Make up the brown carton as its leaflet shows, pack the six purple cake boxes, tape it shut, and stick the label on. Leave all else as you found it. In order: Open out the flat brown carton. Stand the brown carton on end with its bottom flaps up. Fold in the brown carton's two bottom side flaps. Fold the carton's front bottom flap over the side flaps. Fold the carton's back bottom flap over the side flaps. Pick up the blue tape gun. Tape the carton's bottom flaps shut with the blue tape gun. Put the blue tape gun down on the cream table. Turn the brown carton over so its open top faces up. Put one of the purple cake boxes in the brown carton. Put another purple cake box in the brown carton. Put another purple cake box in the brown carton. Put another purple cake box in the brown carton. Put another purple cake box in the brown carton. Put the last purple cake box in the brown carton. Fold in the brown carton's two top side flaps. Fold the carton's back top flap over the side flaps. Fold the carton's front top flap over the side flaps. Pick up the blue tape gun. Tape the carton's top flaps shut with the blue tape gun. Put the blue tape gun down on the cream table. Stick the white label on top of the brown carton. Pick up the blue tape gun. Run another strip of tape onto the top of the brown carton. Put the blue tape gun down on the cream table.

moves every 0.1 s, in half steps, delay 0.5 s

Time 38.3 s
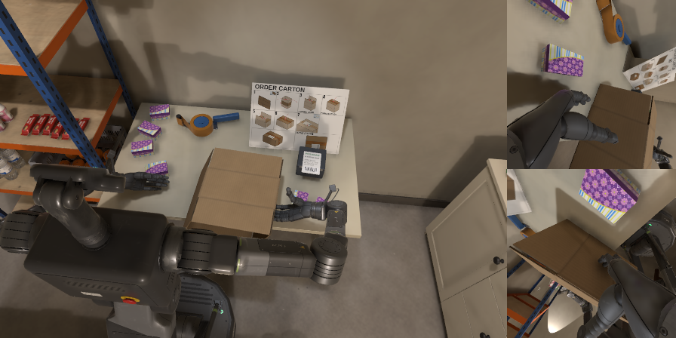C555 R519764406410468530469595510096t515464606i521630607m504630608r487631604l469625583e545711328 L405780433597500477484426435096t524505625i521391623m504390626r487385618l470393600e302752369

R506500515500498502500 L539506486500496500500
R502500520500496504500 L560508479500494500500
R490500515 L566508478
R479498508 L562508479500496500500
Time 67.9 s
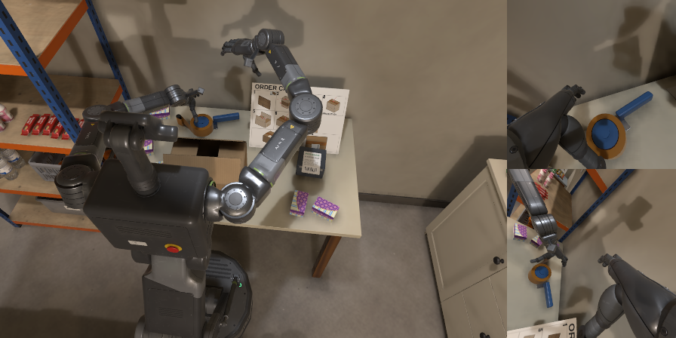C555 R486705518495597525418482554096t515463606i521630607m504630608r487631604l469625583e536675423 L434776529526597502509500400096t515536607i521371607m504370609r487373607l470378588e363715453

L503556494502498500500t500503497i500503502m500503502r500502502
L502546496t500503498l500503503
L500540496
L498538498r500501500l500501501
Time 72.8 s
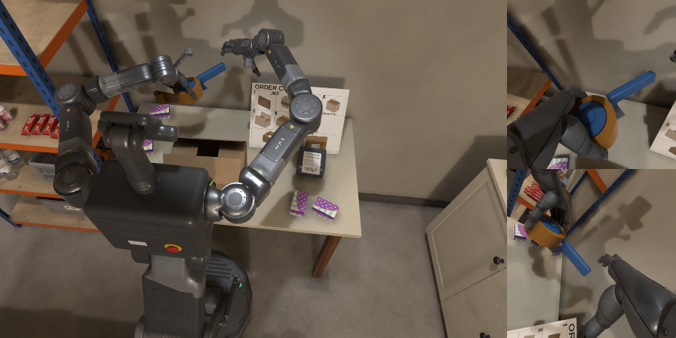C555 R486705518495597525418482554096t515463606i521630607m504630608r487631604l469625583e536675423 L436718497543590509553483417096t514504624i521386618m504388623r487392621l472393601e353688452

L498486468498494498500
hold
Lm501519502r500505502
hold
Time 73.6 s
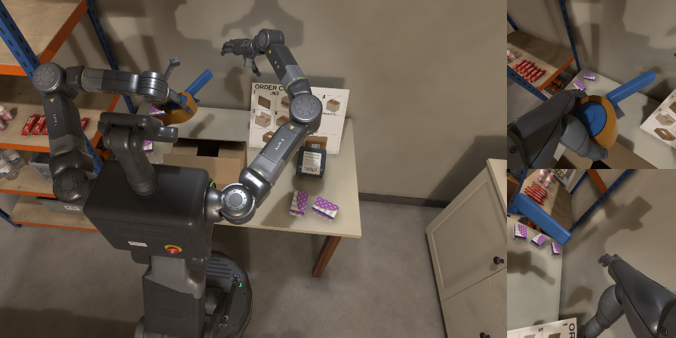C555 R486705518495597525418482554096t515463606i521630607m504630608r487631604l469625583e536675424 L435706464549586516569473433096t514504624i521386618m504389623r487392621l472393601e352665446

hold
hold
L498496496
B498501500
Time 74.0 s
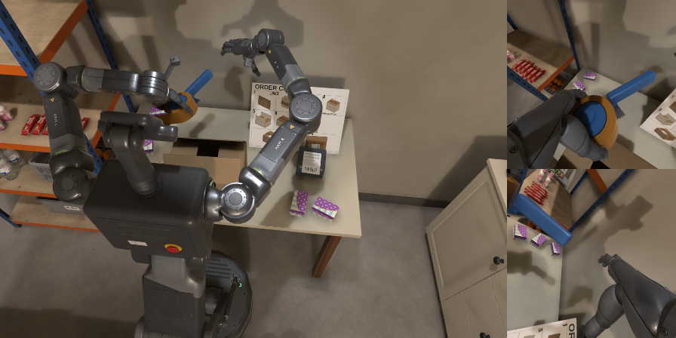C555 R486705518495597525418482554096t515463606i521630607m504630608r487631604l469625583e536675424 L435706464549586515569472433096t514504624i521386618m504389623r487392621l472393601e352665446

B489505502
B476511504
Lt502468501i498519505 B463517506
B453521508
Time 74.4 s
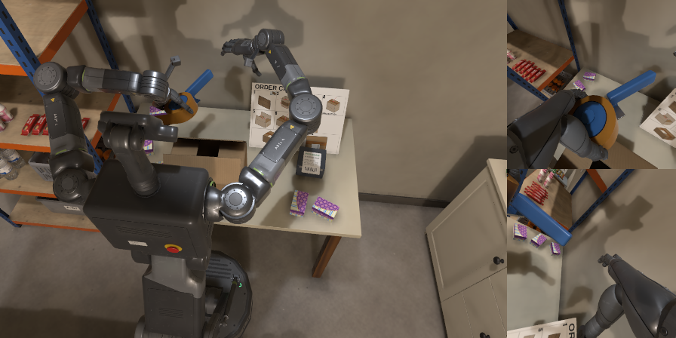C555 R486705518495597525418482554096t515463606i521630607m504630608r487631604l469625583e536675424 L436706464549586515569472433096t514504624i521386618m504389623r487392621l472393601e352665446

B447523509
B447524509
B453522508
B462517507
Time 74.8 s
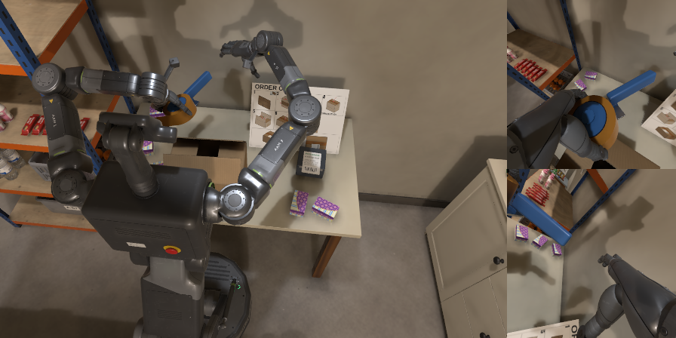C555 R482706514494597524417482553096t515463606i521630607m504630608r487631604l469625583e531675416 L432707459549586515569472433096t514504624i521386618m504389623r487392621l472393601e346665437

B474511505
B487506502
hold
hold
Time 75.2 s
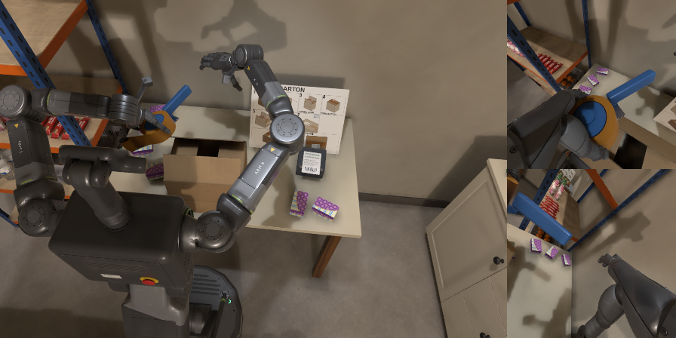C555 R466704493494597525416482551096t515463606i521630607m504630608r487631604l469625583e520675402 L417706438549585517570473434096t515504624i520387618m504389623r487392621l472393601e335665419

hold
Lt500468501m501520502
hold
hold
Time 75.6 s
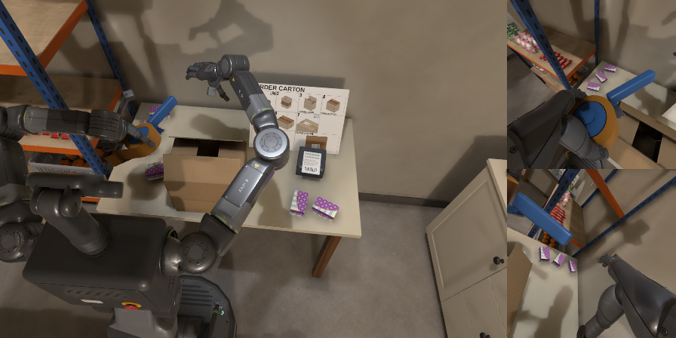C555 R457705483494597525415482550096t515463606i521630607m504630608r487631604l469625583e512676392 L409706426549585518571472436096t515505624i520387618m504389623r487392621l472393601e328665407

hold
hold
hold
hold
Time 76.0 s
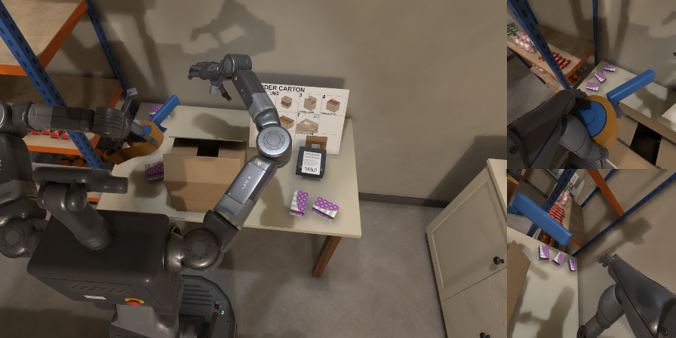C555 R459706485494597524415482550096t515463606i521630607m504630608r487631604l469625583e512675392 L410707429548586517572472436096t515505624i520387618m504389623r487392621l472393601e328665407

L518504531
L537512563
L548518583
L548518583
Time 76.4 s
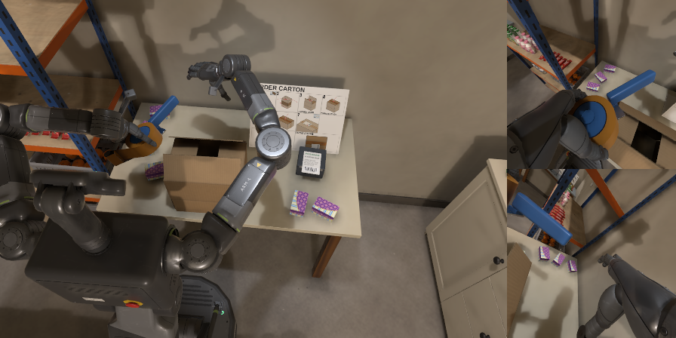C555 R458705484494597524415482550096t515463606i521630607m504630608r487631604l469625583e512675392 L410706427549586517571472436096t514505624i520387618m504389623r487392621l472393601e328665407

L548518583t500469501i500519505m502520502
L542516575
L525508546
L507498516
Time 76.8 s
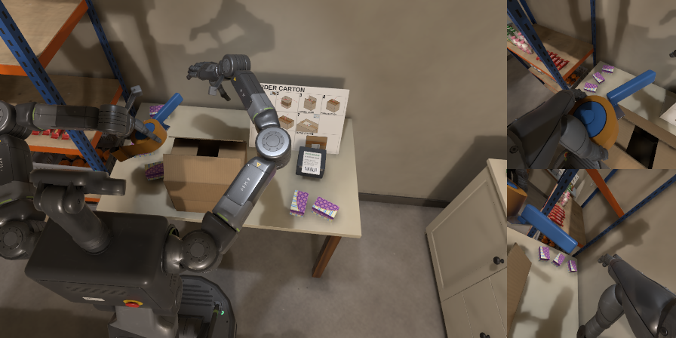C555 R458705484494597524415482550096t515463606i521630607m504630608r487631604l469625583e512675392 L415708437549586517571472436096t514505624i520387618m503389623r487392621l472393601e334668410

hold
hold
hold
hold
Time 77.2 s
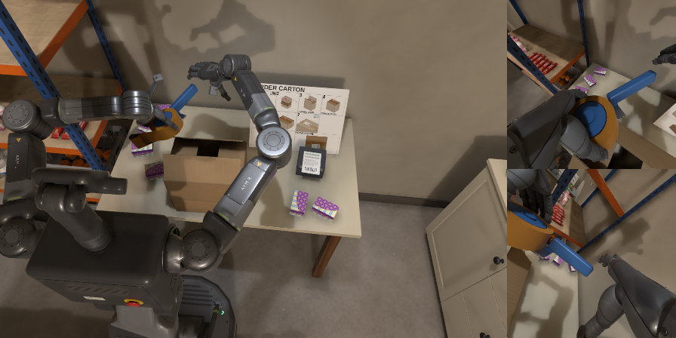C555 R458705484494597524415482550096t515463606i521630607m504630608r487631604l469625583e512675392 L424713452548586516571472436096t514505624i521387618m504389623r487393621l472393601e342671413

L496496500
L496496500
hold
hold
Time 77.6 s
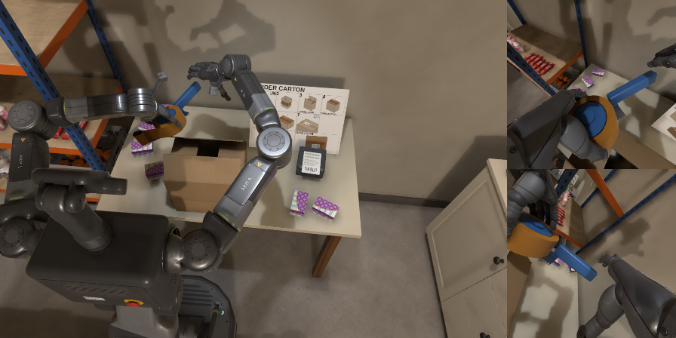C555 R458705484494597524415482550096t515463606i521630607m504630608r487631604l469625583e512675392 L425713454549586517571472436096t514505624i521387619m504389623r487393621l472393601e344671413

hold
Lt502469501i498518505m500520502 E491500
E468500
E441500
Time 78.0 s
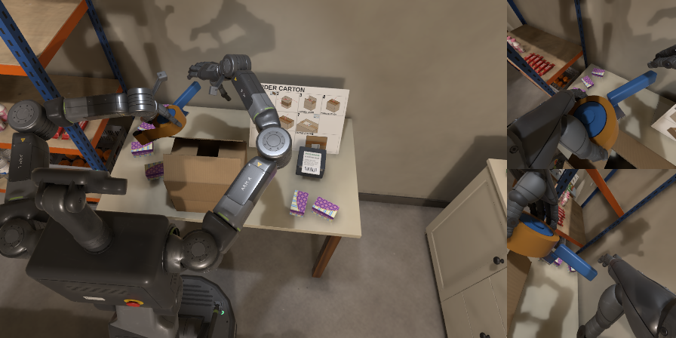C555 R458705484494597524415482550096t515463606i521630607m504630608r487631604l469625583e512675392 L425713455549586517571472436096t514505624i521387619m504389623r487393621l472393601e343671413

E425500
E431500
L497496497
hold
hold
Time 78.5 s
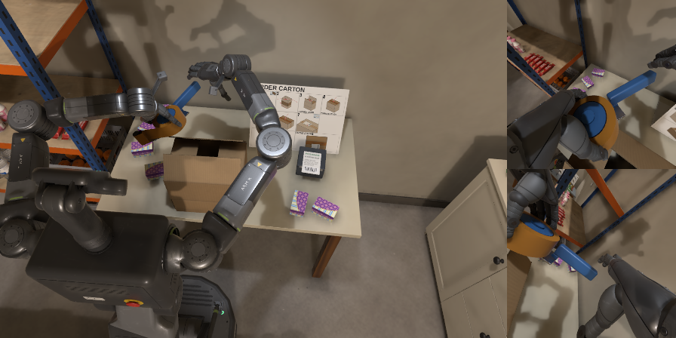C555 R458705484494597524415482550096t515463606i521630607m504630608r487631604l469625583e512675392 L425713455549586517571472436096t514505624i521387618m504389623r487393621l472393601e343671413

hold
hold
hold
hold
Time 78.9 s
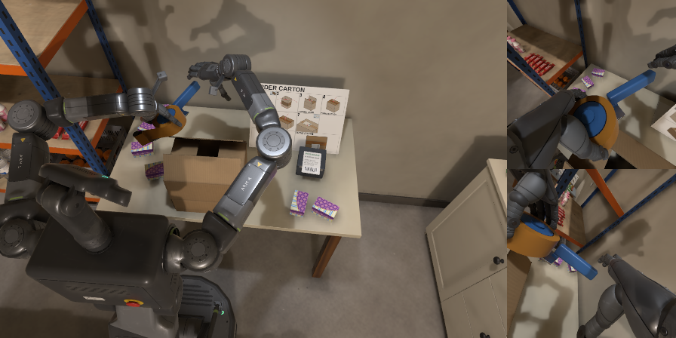C555 R458705484494597524415482550096t515463606i521630607m504630608r487631604l469625583e512675392 L425713455549586517571472436096t515505624i520387618m503389623r487393621l472393601e343671413

R462508493
R427520489
R409526488500500500500
R412526489 Lt500469501m502520502
R427534494
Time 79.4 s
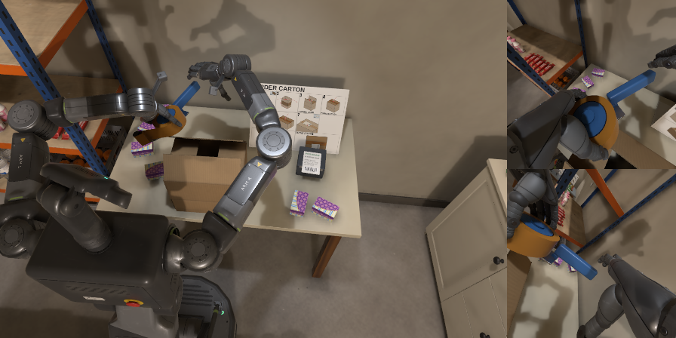C555 R458705484494597524415482550096t515463606i521630607m504630608r487631604l469625583e512675392 L425713455549586517571472436096t515505624i520387618m503389623r487393621l472393601e343672413

R444540497
R468546501
R487546506
R495544509
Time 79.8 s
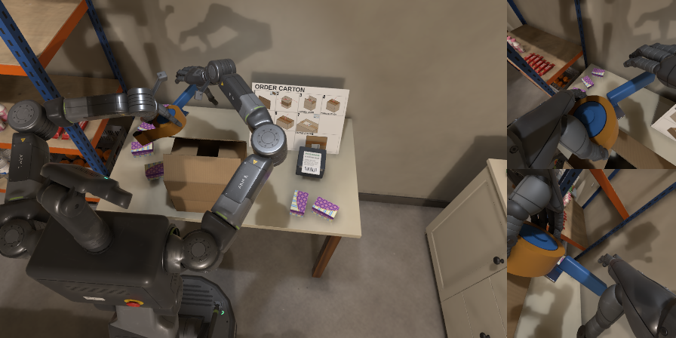C555 R442711483494597524415482550096t515463606i521630607m504630608r487631604l469625583e507675395 L425713455549586517571472436096t515505624i520387618m504389623r487393621l472393601e343672413

R495542509
R498526505
hold
R498496496
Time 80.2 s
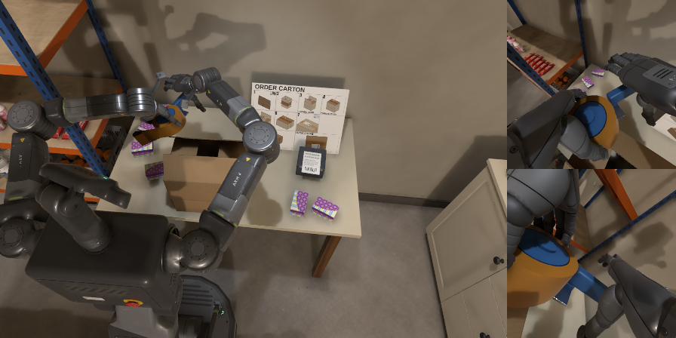C555 R435719483494597524415482550096t515463606i521630607m504630608r487631604l469625583e504677397 L425713455549586517571472436096t515505624i521387618m504389623r487393621l472393601e343672413

hold
hold
hold
hold
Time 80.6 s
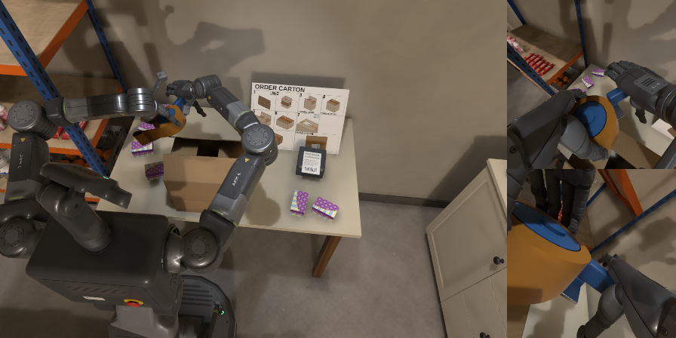C555 R434727485493597524416482550096t515463606i521630607m504630608r487631604l469625583e503682399 L425713455549586517571472436096t515505624i521387618m504389623r487393621l472393601e343672413

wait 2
Rt504503503i501501499
R500496496t533525511i502504497m500503500r500501500
Rt560557505i504508494m500510500r498505499l498500500 Lt499469501i500519505m501521502
Rt561588486i504509493m501519496r497507498l495499501
Rt527601464i504509493m501518493r496510495l493498502
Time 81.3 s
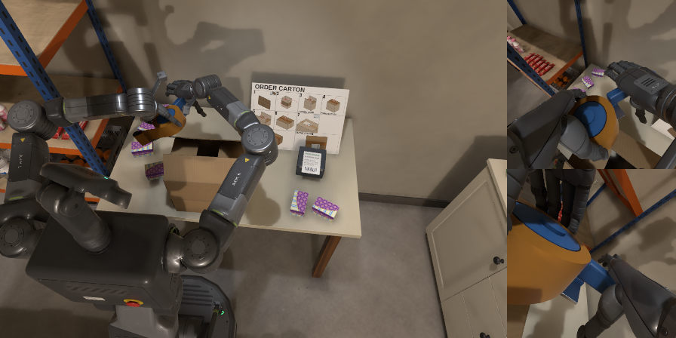C555 R434726485494597524416482550096t515463606i521630607m504630608r487631604l469625583e503681399 L425713455549586517571472436096t515505624i521387618m504389623r487393621l472393601e343672413

Rt490588458i502506495m500509497r497506497l493498501
R481486493497502503500t476566464 Lt505463501i500517506m501514502r501503501
Rt488541474i500494506m500498503l498500500 Lr502507502
R477472493t487529487i499458523m500473518r500490509l499499502
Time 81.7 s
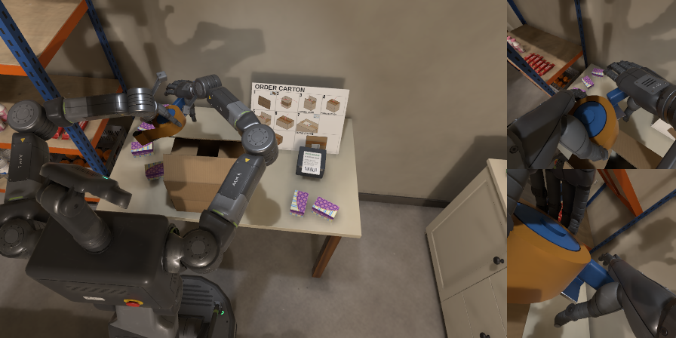C555 R435726485494597524415482550096t573514614i524637602m504642607r486637603l467625584e503681399 L425713455548586517572473436096t513504624i520387618m504389623r487392621l472393601e343671413

Rt476522496i496413509m501418516r503445521l502481515
Rt464512501i496408466m501395475r506403495l511435515
Rt458506502i497441450m501423441r507411453l517418480
Rt469506497r503453444l513441455
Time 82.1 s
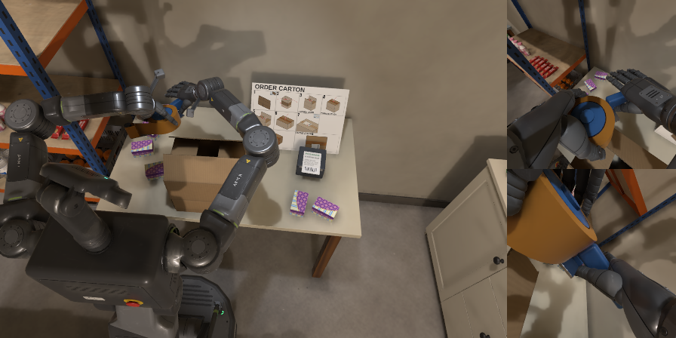C555 R437730486497596527413484547071t582561598i526643597m504651604r483643600l460623585e504683399 L423710455546587520574476437096t510501624i522384617m502385621r485387619l472393601e343670412

Rt480506494i500498484
Rt491503496i500501487m500502487r500500486l503499475 Lt507464500i501518506m500514502r501504501
Rt494501497i500502486m500504487r500502485l502502476
Rt498500497i500503485m500506488r500503484l501503475
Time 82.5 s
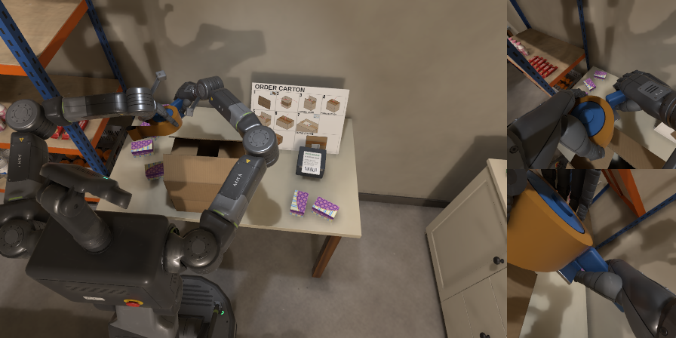C555 R436728485495597525414483548000t560559607i521548591m505551604r489561611l468577605e504683399 L424712454547586519573475436096t509501624i521384617m502385622r486388620l472393601e343670413

Rt500500497i500504484m501506487r501504483l501506475
Ri501505484m501507486r500505482l501507475 Lt508465500r501506502
Rt500502500i501506483m501508485r500506481l501507474
Rm500509484r500507481
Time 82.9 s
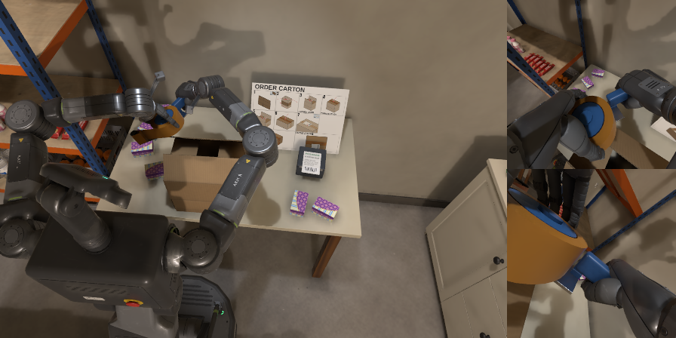C555 R435727485491597524415481549000t533565603i520539576m505536575r490534574l476536573e503683399 L424713454550585518571472435096t509502624i520385618m503387623r486389620l472393601e342671413

Ri501506482r500507480l502507475 Lt509464500i501517505m499514501r501504501
Rt500501501m500509483l502507474
Rr500507479
Ri501506482m501509483
Ri501506481m501509482r500507478l502508474 Li502517506m499514502r500506502
Rl502508475
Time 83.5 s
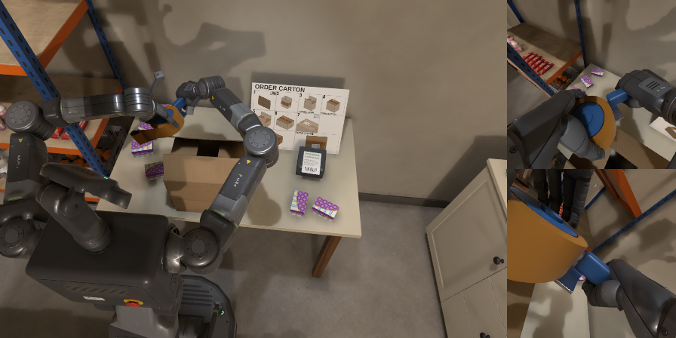C555 R435727485491597524415480548000t535564602i520538574m505536574r491533572l477532571e504684399 L425712454550585517570471435096t509502624i520386618m503387623r486389620l472393601e342672413

Ri501506481r500507477l502508474
Rm500509482l502508475 Lt510464501m498513502r501504501
Ri501506481m500509481l502508474
Ri501506480r500508477l502508475
Rl502508474
Ri501505480m500509481r500508476l502508475
Rl502508474
Ri501506479m500509480
hold
Ri500506479
hold
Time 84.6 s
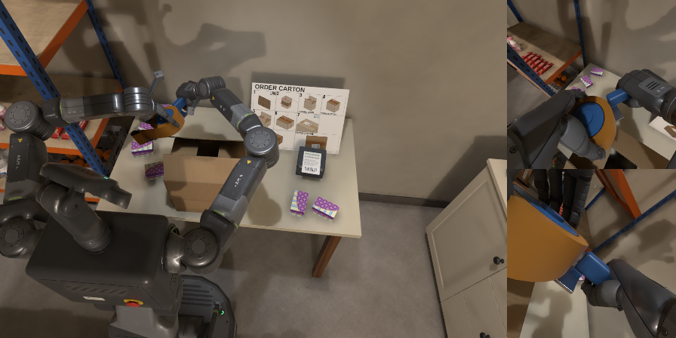C555 R435727486490596525415479548000t535563603i520537573m506535573r491531571l478531571e504684399 L425712454551584516570470435096t510502624i520386618m502387623r486390620l472393601e341672413

hold
Lt510463500i503517505r500504501
hold
Rl501508474
Rl501508475
Ri501506479l501508474
Rl501508475
Rl500508475
hold
Rm500510480
hold
hold
hold
hold
Lt508463500i503516505m498512501
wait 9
Ri500506479r499508476
Rm500510479
hold
Rl500508475
hold
hold
Ri501506479 L503506503t504481502i502508503m499506501r500502500
Rr500509476 Lt501500500i500500501m500501500r500500501
L503504501t500501500i500499499m500499499r500499500l500499499
Rm500510480r500509476 Lt500501501i501499499m500498499r501498499l500498498
Lt500500501i501499499m500497499r501499498
Lt500500501i501499499m500497498r501499498l500497498
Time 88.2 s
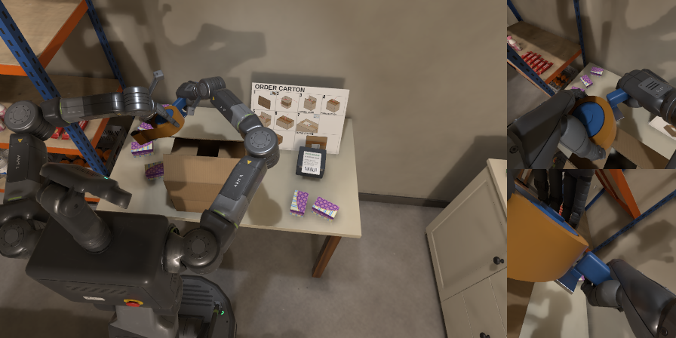C555 R435727486490596526415478548000t535562603i519536573m505534572r491531570l477531570e504684399 L425712454551584516570470435096t510502624i521386618m502387622r485390620l472393601e341672413

Rm500511481 Lt503507498i501492493m501493494r502494495l500494495
Lt505517492i501489491m502493493r503494495l501494496
Lt504518490i500489490m502496495r504494495
Lt503510494i500497498m501501500r504497497l501498499
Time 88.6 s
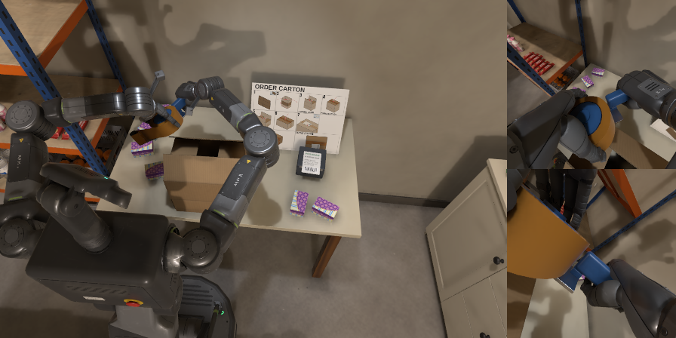C555 R435727485492596525415480549000t536562604i520535572m506533571r491530570l478530570e504683399 L425713455550585517571471436096t510507624i520382616m502385621r484387619l471393600e342672413

Rm500511482 Lt501500499i500503503m501504503r503498499
Rl501509475 Lt501497502i500506505m500505504r500501502
Ri500507480 Lt501497502i500505505m500504503r498504503l501500500
Rm499511482 Li500505504r498505504
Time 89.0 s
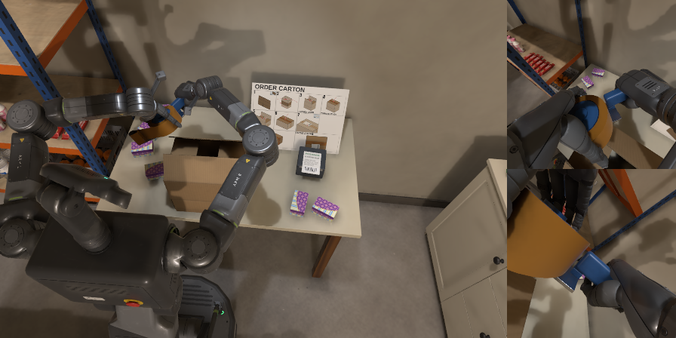C555 R434727485493597525415481550000t536562604i520535572m506533571r491529569l478529569e503682399 L425713455549585517571472436096t513520619i522372608m503377615r486380613l471386595e343671413

Li500504504m500503502r499504503
Rm499512483 Li500505503r500504503
Li500504504r500504502l501501501
Lt501500500i500504503m501502501r500504502l500502501
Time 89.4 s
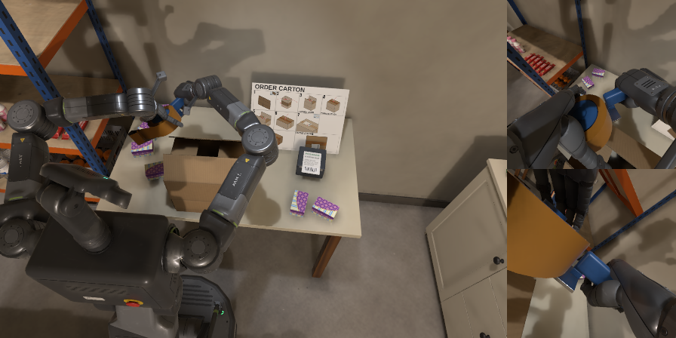C555 R434727485494597525415482550000t536562604i520535572m506533571r491529569l478529569e503682399 L425713455548586518572473436096t515525616i521373609m504380617r489377611l471384594e343671413

Ri500507481 L500496496t500501500m501502501r500504502
Rr499510477 L494478496t499500500i500504502r501504502
L486458498
Rl500509475 L481446497i499503502
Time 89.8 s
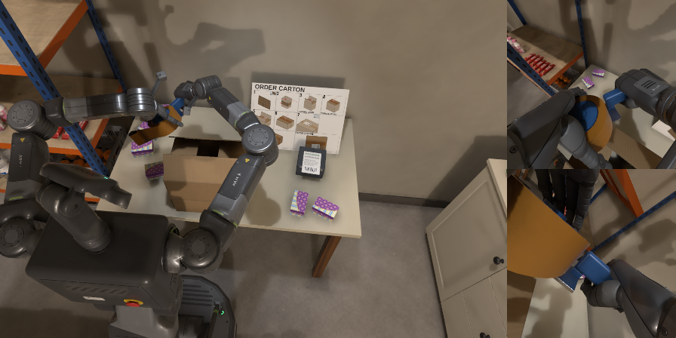C555 R434727485494597525415482549000t536562604i520535572m506533571r491529569l478529569e503682399 L425713455548586518572473436096t515523617i521379614m503382619r487381615l472384593e343671413

R508492494500502500500m499512484 L484452494500506500500i500501501m500502500
R547474483508494499500 L498480486504530505500r501501500
R586450472517486499500 L512516477506552508500m500500499r500499499
R607436465522482499500 L523532472509562509500r500498499
